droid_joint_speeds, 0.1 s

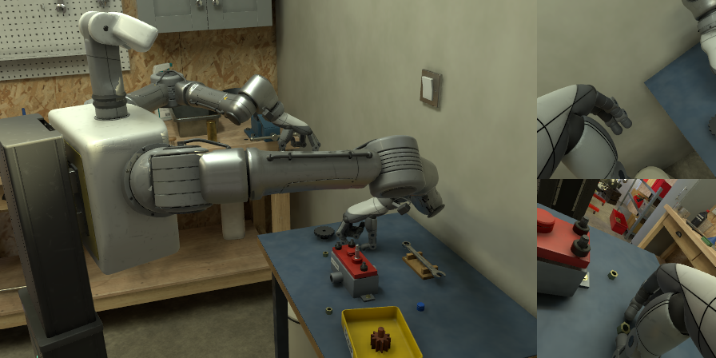R joints 82 42 -110 64 -27 70 60, 606 -121 6, -5 5 -100, -66 75 7, 10, tips 17 32 123, 18 70 124, 7 47 80, -11 43 71. L joints 73 62 -68 130 54 -74 71, 603 128 182, 0 0 -100, -95 31 0, 69, tips 12 -8 134, 25 -93 136, 7 -93 135, -11 -43 71. Torso joints 707. Base. Camera -232 -1016 692, 50 78 -37, 83 -55 -4

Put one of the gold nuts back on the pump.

[0.00, -0.01, 0.00, -0.03, 0.01, 0.01, -0.01, 0.98, 0.005, 0.015, 0.000, 0.005, -0.015, 0.000, 0.000, 0.000, 0.000, 0.000, 0.000, 0.000, 0.00, 0.00, 0.00, -0.01, 0.00, 0.00, -0.01, 0.34, 0.000, 0.000, 0.000, 0.000, 0.000, 0.000, 0.000, 0.000, 0.000, 0.000, 0.000, 0.000, -0.001, 0.000, 0.000, 0.00]
